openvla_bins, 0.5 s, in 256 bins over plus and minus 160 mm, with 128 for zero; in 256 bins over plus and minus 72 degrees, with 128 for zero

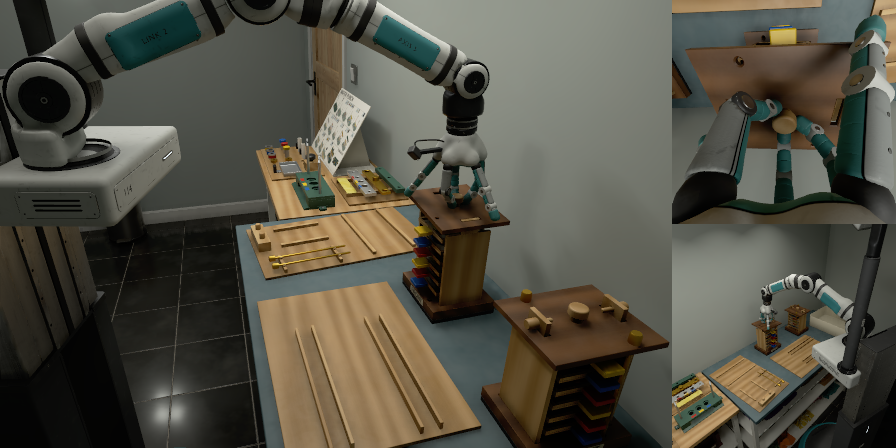R 257 -52 1006, 6 88 47, 66 -38 65, 21, tips 0 -18 145, 100 -32 140, 11 16 145, -11 15 146, -100 -32 140. Base. Camera 647, -1 -90 -44

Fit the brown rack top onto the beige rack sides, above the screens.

129 143 136 128 128 128 9 128 128 128 128 128 128 128 128 128 128 128 128 128 128 128 128 128 128
